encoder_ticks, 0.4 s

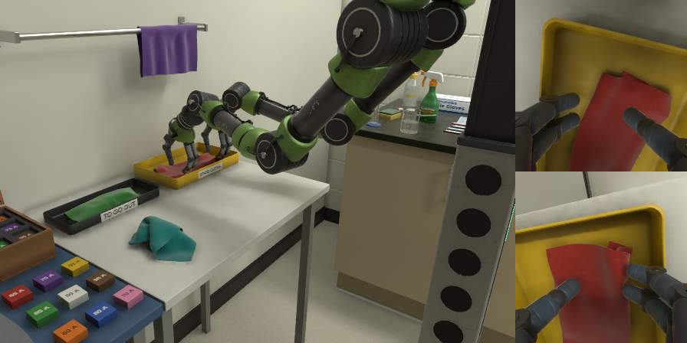R joints -12 32 74 -14 -59 -160, 747 -113 50, 15 0 -99, -98 10 -15, 45, tips 0 -31 146, 12 34 147, -12 29 147. L joints -16 34 70 -18 -59 -156, 748 62 51, 15 0 -99, 98 9 15, 44, tips 0 32 145, 12 -30 146, -12 -29 147. Torso joints 610. Base. Camera -182 1005 549, 52 -77 -37, -83 -56 2
1916,2415,2886,1883,1374,224,45,0,-31,146,12,34,147,-12,29,147,1863,2440,2844,1844,1380,279,44,0,32,145,12,-30,146,-12,-29,147,610,0,0,2048

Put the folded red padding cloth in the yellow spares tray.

1900,2350,3012,1804,1457,295,45,0,-31,146,12,31,147,-12,30,147,1845,2373,2975,1753,1453,351,45,0,31,146,12,-30,147,-12,-30,147,610,0,0,2048
